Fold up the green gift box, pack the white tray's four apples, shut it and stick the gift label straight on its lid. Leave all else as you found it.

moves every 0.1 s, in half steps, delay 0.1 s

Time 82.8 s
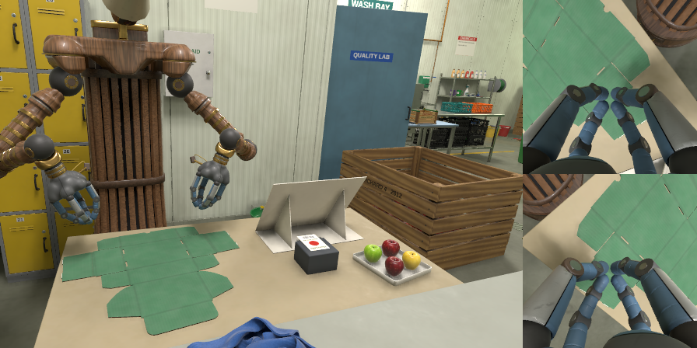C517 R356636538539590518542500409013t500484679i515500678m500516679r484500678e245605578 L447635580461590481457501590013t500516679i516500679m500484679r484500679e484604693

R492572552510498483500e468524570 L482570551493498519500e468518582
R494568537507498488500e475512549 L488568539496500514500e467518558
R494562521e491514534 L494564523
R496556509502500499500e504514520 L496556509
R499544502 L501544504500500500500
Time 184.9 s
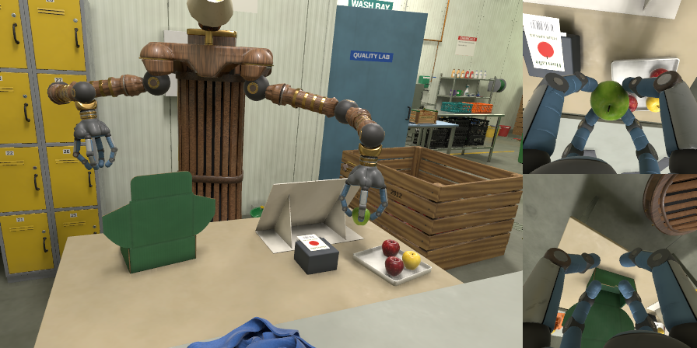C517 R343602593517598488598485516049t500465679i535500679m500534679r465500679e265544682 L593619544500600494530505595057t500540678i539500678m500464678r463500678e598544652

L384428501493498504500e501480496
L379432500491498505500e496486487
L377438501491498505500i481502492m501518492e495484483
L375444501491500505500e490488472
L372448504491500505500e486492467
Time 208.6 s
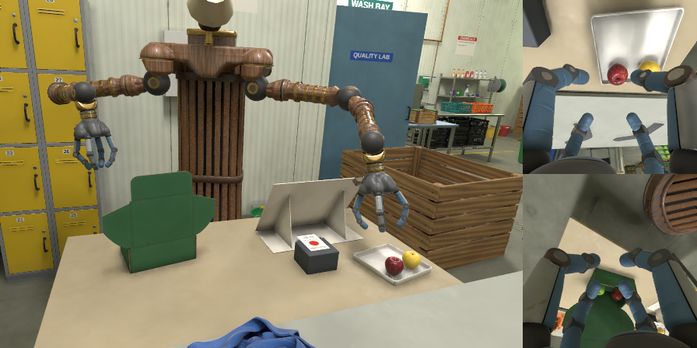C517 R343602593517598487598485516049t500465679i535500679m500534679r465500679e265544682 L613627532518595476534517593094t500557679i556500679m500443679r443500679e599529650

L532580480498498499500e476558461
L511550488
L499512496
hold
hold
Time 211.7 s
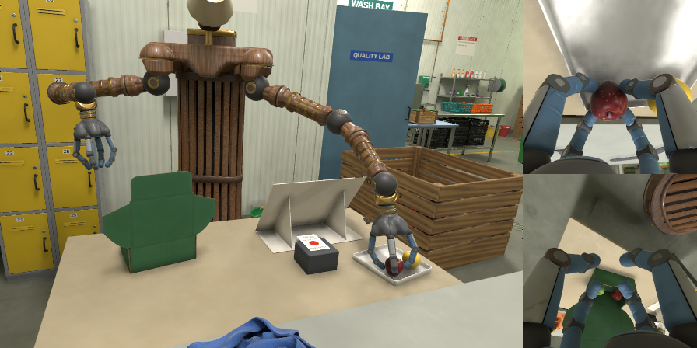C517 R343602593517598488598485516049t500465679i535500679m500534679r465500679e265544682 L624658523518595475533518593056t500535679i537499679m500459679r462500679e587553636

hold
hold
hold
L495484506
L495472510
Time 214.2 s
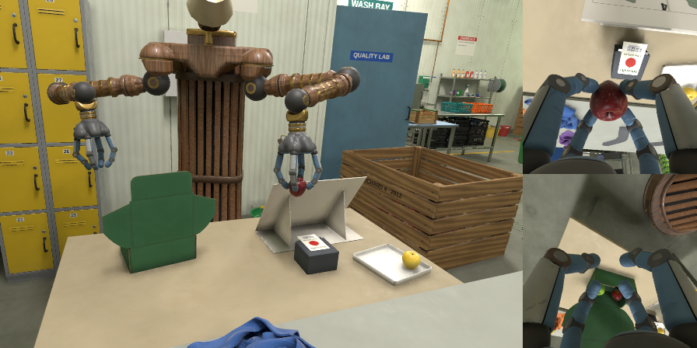C517 R343602593517598488598485516049t500465679i535500679m500534679r465500679e265544682 L533594541507598482531515594055t500534679i537499679m500460678r462500678e590509636

L371476523504502507500e456494442
L369484524504502505500e450498437
L367490524502500508500e446500437
L370496526504500507500e442504436
L372502527504500507500e437512435
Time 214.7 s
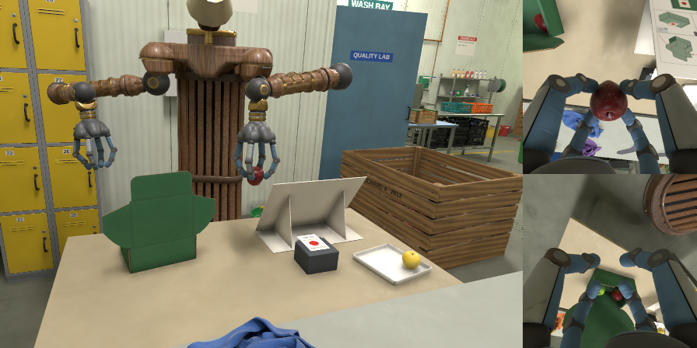C517 R343602593517598488598485516049t500465679i535500679m500534679r465500679e265544682 L496589547501599485530514594055t500534679i537499679m500460678r462500678e577506621

L372506525505500509500e433518436
L373510521505500509500e427522436
L373514514505500511500e424526439
L374520504506502513500e420534442
L375526493506502515500e420544446
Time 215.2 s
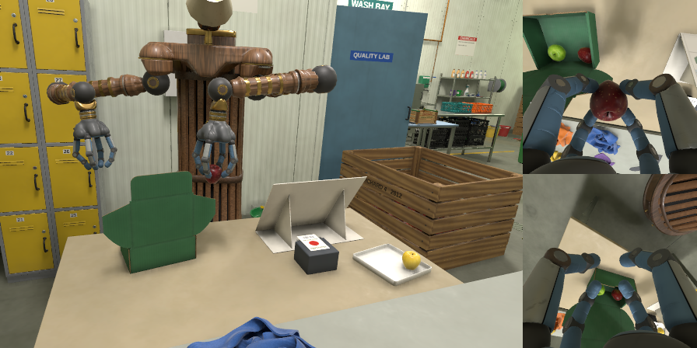C517 R343602593517598488598485516049t500465679i535500679m500534679r465500679e265544682 L459592552494599490529511595055t500534679i537499679m500460678r462500678e558510603

L380534481507500517500e415554450
L385542471508500519500e421564458
L393554463508500521500e423572464
L405566459508500521500e428578473
L418578463508500519500e434582482
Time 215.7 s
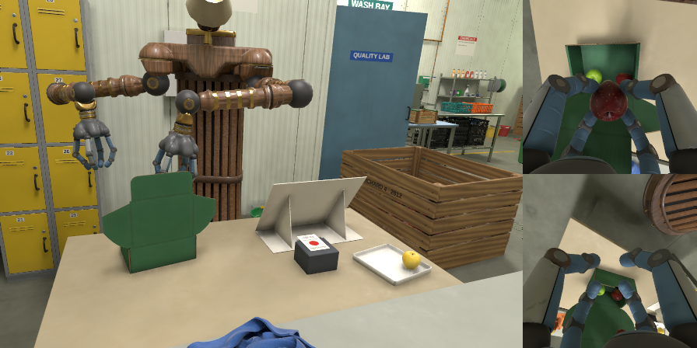C517 R343602593517598488598485516049t500465679i535500679m500534679r465500679e265544682 L425603546479598499528507596055t500534679i537499679m500460678r462500678e534524590

L435586471504500515500e440576488
L455590482501500510500e453568495
L475586493e465560500
L491552498e482536501
L502514499i479502491m501522491
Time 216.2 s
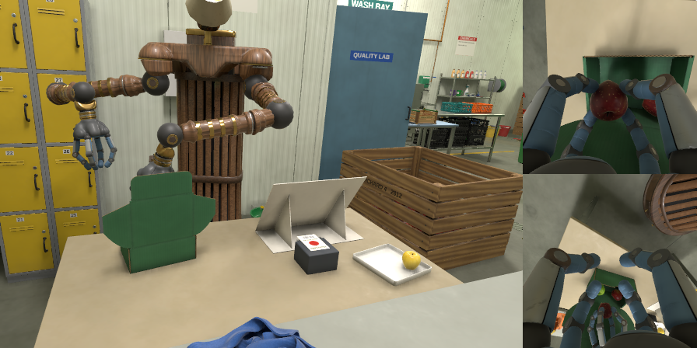C517 R343602593517598488598485516049t500465679i535500679m500534679r465500679e265544682 L407627539469595505528504596055t500534679i537499679m500460678r462500678e519543587

hold
hold
hold
hold
L504498501
L506498500501500502500
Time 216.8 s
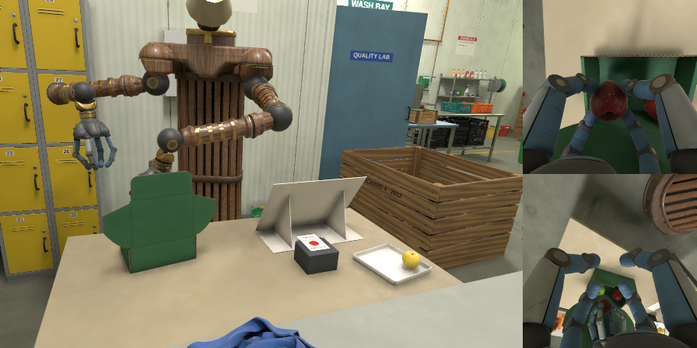C517 R343602593517598488598485516049t500465679i535500679m500534679r465500679e265544682 L407629539469595503527506596055t500534679i537499679m500460678r462500678e519544587

hold
hold
hold
L497532503
L493566504
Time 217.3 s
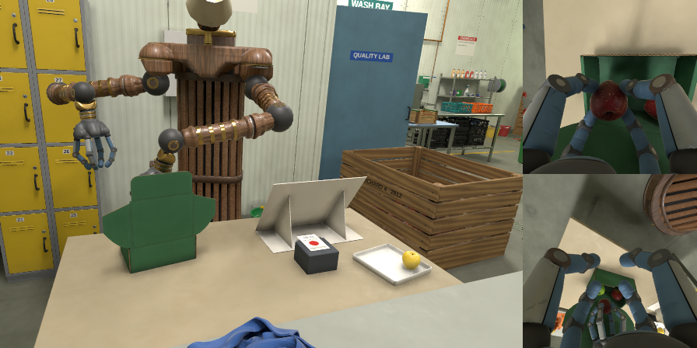C517 R343602593517598488598485516049t500465679i535500679m500534679r465500679e265544682 L407629539468595504527506596055t500534679i537499679m500460678r462500678e520545587

L488582503e470546505
L488580503e468538503
L491574505
L493562504
L495546504
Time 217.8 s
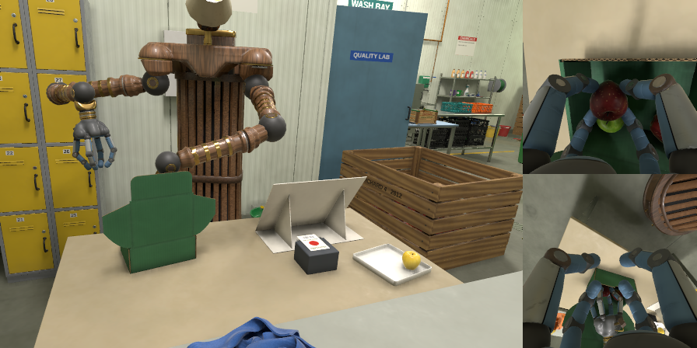C517 R343603593517598488598485516049t500465679i535500679m500534679r465500679e265544682 L404650539468595504528505596055t500534679i537499679m500460678r462500678e513556589

L497528503
L501516502
L501508502
hold
hold
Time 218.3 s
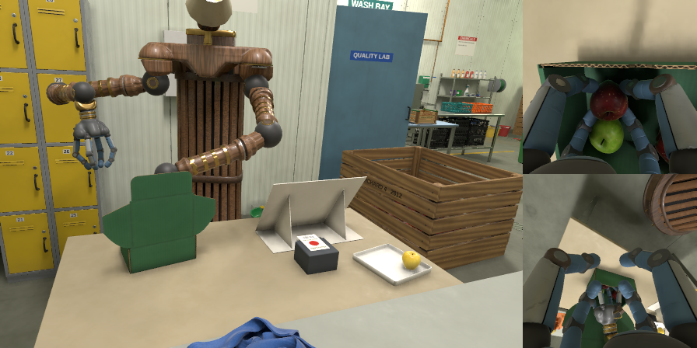C517 R343602593517598488598485516049t500465679i535500679m500534679r465500679e265544682 L403658539468595504527505596055t500535679i537499679m500460678r462500678e511561590

Lt500493497i489500496m501511496r510500496
L501496502t500501500i499500500m500501500r501500500
L503486503i501500500m500499500r499500500
L505472503t500501500i501500500m500499500r499500500e500482494
L511446501t500501500i502500500m500498500r498500500e507468490
L515422500t500502500i502500500m500498500r498500500e518460491
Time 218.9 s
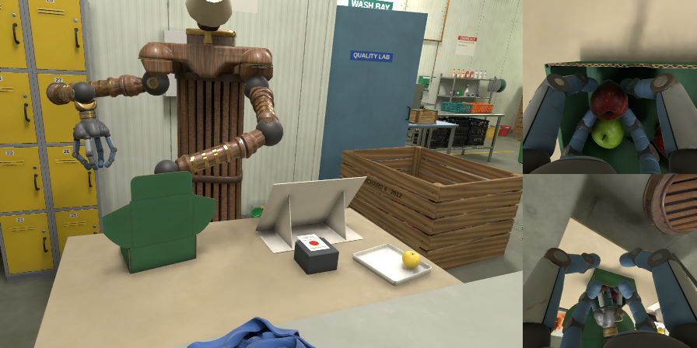C517 R343602593517598488598485516049t500465679i535500679m500534679r465500679e265544682 L403654540468595504527506596060t500537679i539499679m500458679r460500679e512560589

L519394501t500511499i508500499m500491499r491500499e526448490
L523378500t500516499i513501499m500486499r486500499e526440490
L526384503501500498500t500516500i515501500m500485500r485500500e525440493
L528402511501500496500m500491500r491500500e522448496
L539412518498500494500m500498500e534444501
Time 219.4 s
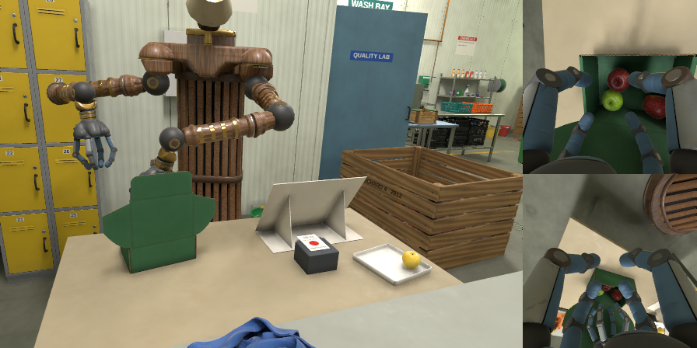C517 R343602593517598488598485516049t500465679i535500679m500534679r465500679e265544682 L409625540469595503527506596091t500554679i552500679m500443679r446500678e521544587

L552414529496502493500r499500500e548440507
L572420539495502489500m500502500e553440511
L588428545496500485500e564436519
L601440547496500485500e571436527
L609450545496500485500e575444534
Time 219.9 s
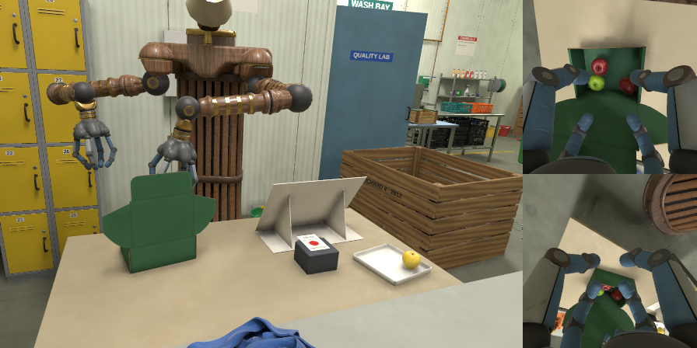C517 R343602593517598488598485516049t500465679i535500679m500534679r465500679e265544682 L428604549479598497528509596093t500556679i556500679m500444678r444500678e536526591

L616456541496500485500e576452540
L621464535496500485500e576454546
L624470526496500487500e576460553
L627476519497500488500e578472559
L629478512497500490500e577474565
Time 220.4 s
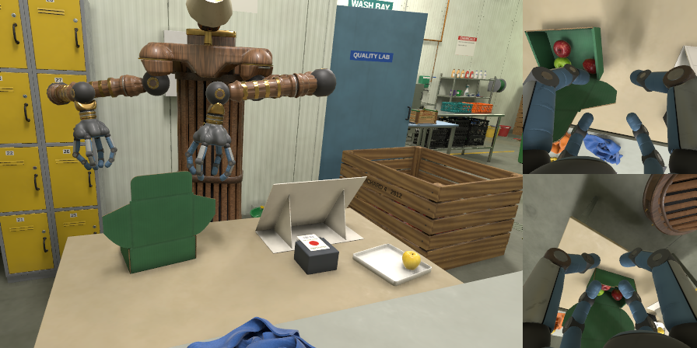C517 R343603593517598488598485516049t500465679i535500679m500534679r465500679e265544682 L461594557491599491529511595093t500556679i556500679m500444678r444500678e560512604

L629482508497500490500e572478567
L628484504498500492500e568484570
L629486500498500492500e562488569
L630490497498500492500e559490572
L628492496498500492500e552494570
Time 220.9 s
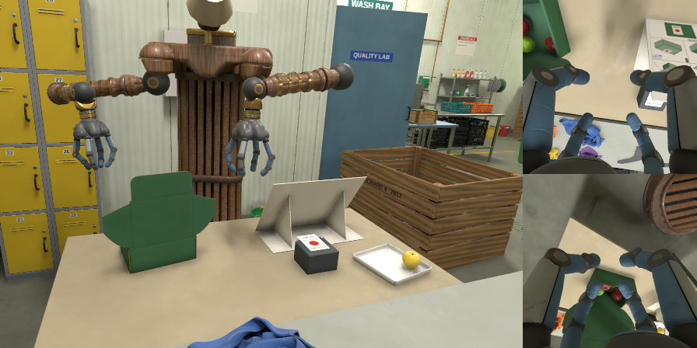C517 R343602593517598487598485516049t500465679i535500679m500534679r465500679e265544682 L497589558498599488530512594093t500556679i556500679m500444678r444500678e581506624

L627492494e545494568
L627494492498498494500e540494565
L629498493498498492500e534500561
L627500492496500493500e529504556
L626506490496500493500e526506553
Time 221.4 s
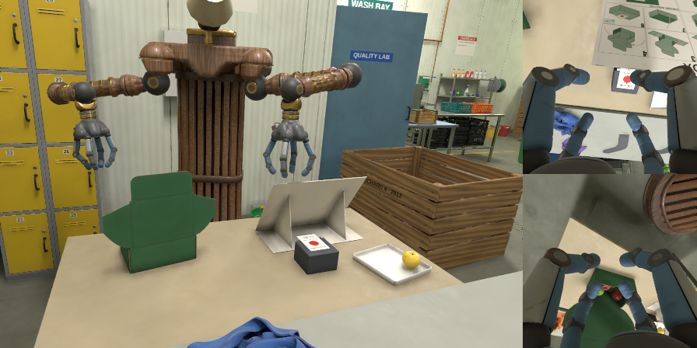C517 R343602593517598487598485516049t500465679i535500679m500534679r465500679e265544682 L533588556503599486531512594093t500556679i556500679m500444678r444500678e594505645

L626510490496500493500e522510548
L624516491498500492500e518512539
L624522491498498492500e516520535
L622528489496498493500e515524531
L622532489496500493500e511522524
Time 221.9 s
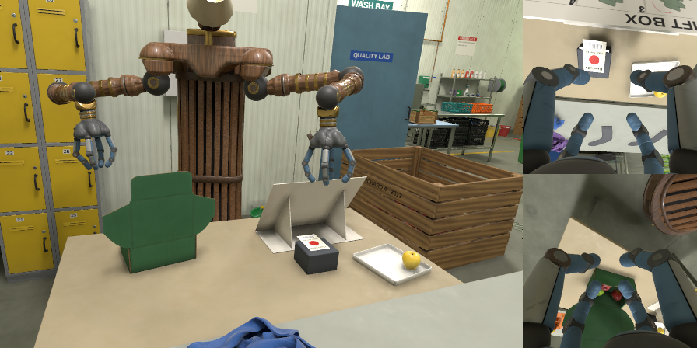C517 R343602593517598487598485516049t500465679i535500679m500534679r465500679e265544682 L568593552509598484531513594093t500556679i556500679m500444678r444500678e601509659

L619536488496500493500e509526516
L618538489496500493500e507532508
L617542487495500491500e504530507
L615548487495498491500e502536501
L613550486496498493500e500540494
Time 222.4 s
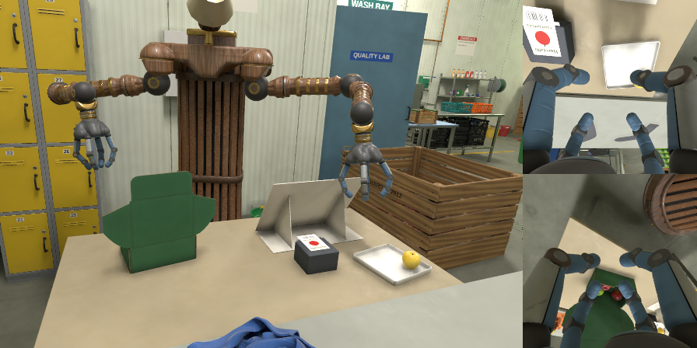C517 R343602593517598488598485516049t500465679i535500679m500534679r465500679e265544682 L602605549514597481533514594093t500556679i556500679m500444678r444500678e603516665

L610556483496500493500e497546484
L601564481496500493500e493550477
L592570481496500493500e490552472
L577578479496500493500e485556465
L560580478
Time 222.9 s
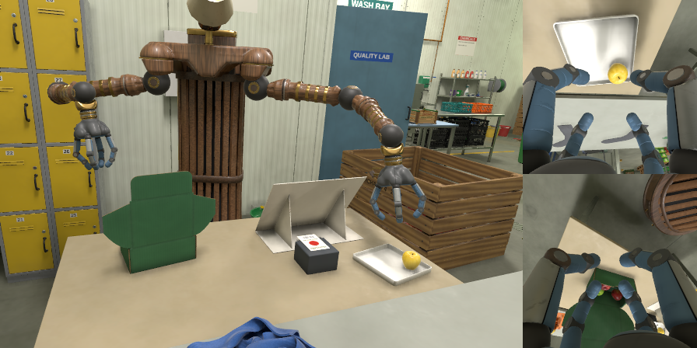C517 R343602593517598487598485516049t500465679i535500679m500534679r465500679e265544682 L632623544518596479533514593093t500556679i556500679m500444678r444500678e603529660

L543582477497498497500
L530578481497498497500
L513546488
hold
hold
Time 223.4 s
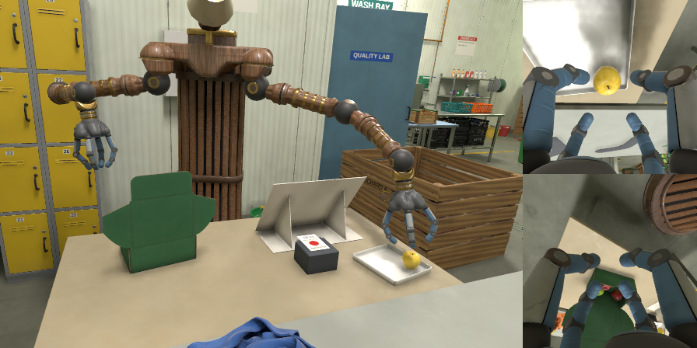C517 R343602592517598488598485516049t500465679i535500679m500534679r465500679e265544682 L642641539520595477533515593093t500556679i556500679m500444678r444500678e597544651

L494496502499500498500
Lt500503500i503500500m500497501r497500501
L492498502t500504500i505500500m500496501r496500501
L487498506t500504500m500496500r496500500
L492498507
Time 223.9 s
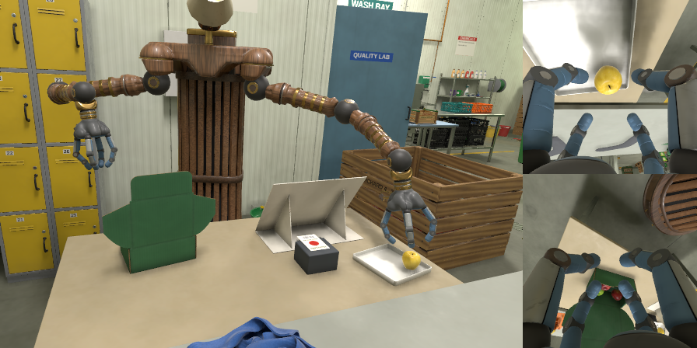C517 R343602593517598488598485516049t500465679i535500679m500534679r465500679e265544682 L641640539521595477533515593098t500559679i559500679m500441679r441500679e598544652

Li501500500
hold
hold
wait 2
L494496502
hold
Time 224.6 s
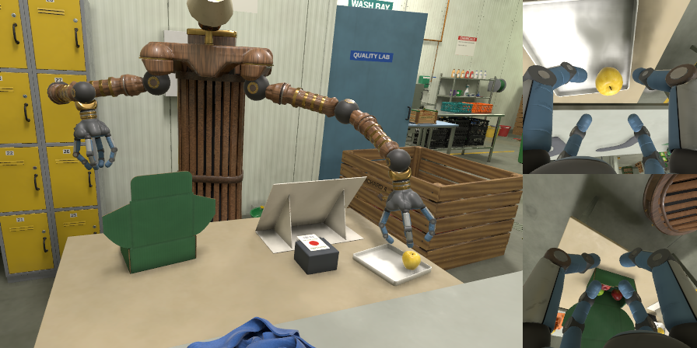C517 R343602593517598488598485516049t500465679i535500679m500534679r465500679e265544682 L640641540521595477533515593101t500560679i560500679m500440679r440500679e598544653

L497496503
hold
hold
L503524497t500497500i498500500m500502500r502500500e490512480
L509550489t500495500i495500500m500505500r505500500e478530467
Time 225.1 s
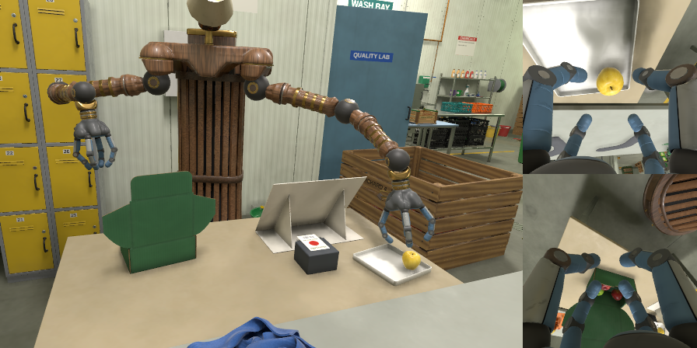C517 R343602593517598487598485516049t500465679i535500679m500534679r465500679e265544682 L640641540521595477533515593101t500560679i560500679m500440679r440500679e598543653

L513562486t500495500i495500500e472544460
L511560488t500494500i495500500m500505500r505500500e470544461
L510548491t500494500i495500500m500505500r505500500e472536469
L506532492t500494500i495500500m500505500r505500500
L501516498t500494500i495500500m500505500r505500500
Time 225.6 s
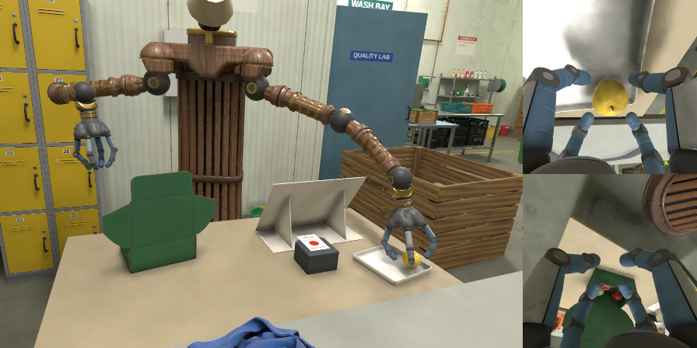C517 R343602593517598488598485516049t500465679i535500679m500534679r465500679e265544682 L643657536520595477533515593086t500551679i553500679m500446679r446500679e592553644

Lt500494500i495500500m500505500r505500500
Lt500494500i495500500m500505500r505500500
Lt500494500i495500500m500505500r505500500
Lt500494500i495500500m500505500r505500500
Lt500495500i495500500m500505500r505500500
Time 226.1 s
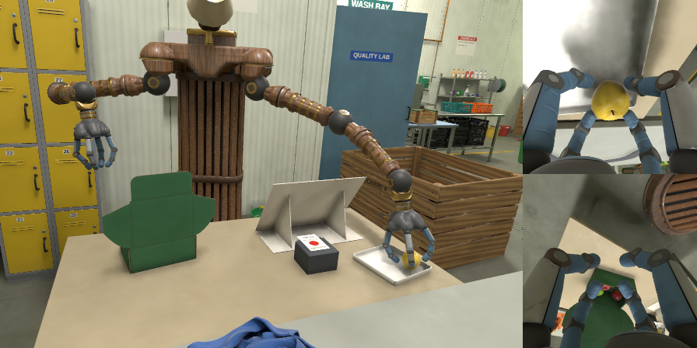C517 R343602593517598487598485516049t500465679i535500679m500534679r465500679e265544682 L643658536521595477533515593069t500542679i546500679m500454679r454500679e590555642

Lt500495500i495500500m500505500r505500500
Lt500494500i495500500m500505500r505500500
Lt500494500i495500500m500505500r505500500
L499494502t500500499i495500500m499500500r500499500
L497486505t500501499i495500500
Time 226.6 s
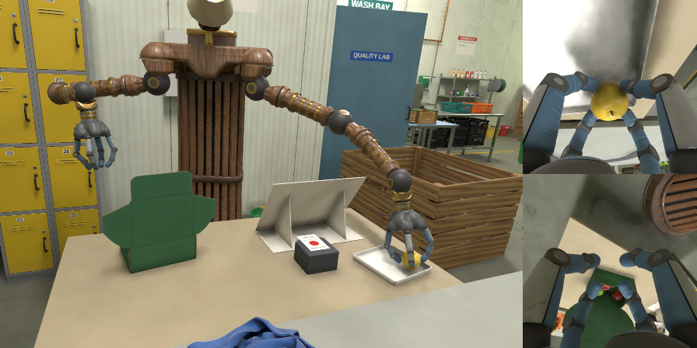C517 R343602593517598488598485516049t500465679i535500679m500534679r465500679e265544682 L643658536521595477533515593059t500536680i539500679m500458680r459500679e590555642

L494474508i494500500m500500499r499500500
L491458511t500494499i496500498m501507498r507500498
L486442515t500488496i488500494m501515495r515500495
L478426519t500484493i481500490m500523491r522500491e526452532
L469414522t500484493i479500490m499523491r522501491e529440533
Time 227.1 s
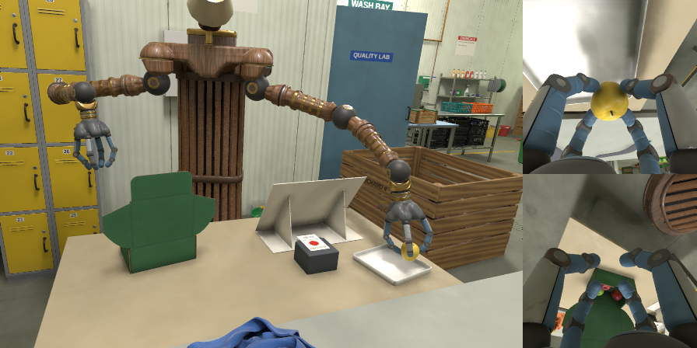C517 R343602593517598488598485516049t500465679i535500679m500534679r465500679e265544682 L641648538521595477533515593057t500535679i536500679m500459679r460499679e595550648

L452410522i480500491e526438538
L437410520502500501500t500486494e519438530
L420412519e514438527
L408414519503500503500e510440520
Re501502496 L397420518e505446511
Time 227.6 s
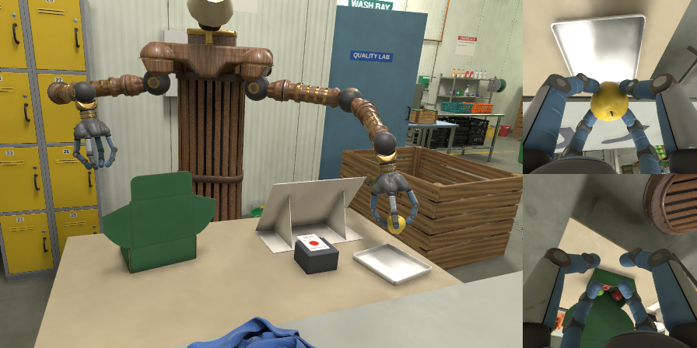C517 R343602593517598488598485516049t500465679i535500679m500534679r465500679e265544682 L624624544522595478533514593056t500535678i535500678m500459679r460500679e602532660

L390424516505498503500e500450500
L384430515e495450491
L381432514505500503500e492448486
L377438515i481499492r521500491e490460480
L377438513505500503500e484458467
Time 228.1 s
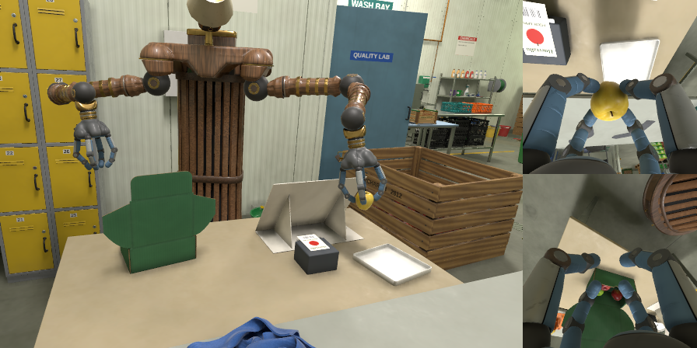C517 R343602593517598488598485516049t500465679i535500679m500534679r465500679e265544682 L594605548521596481532512594056t500535678i535500678m500459679r460500679e603516662

L377444513e480458460
L374448512505500503500e479468456
L374450510505500503500e475470449
L372456510505498503500e468470441
L370460511505498503500e465474437
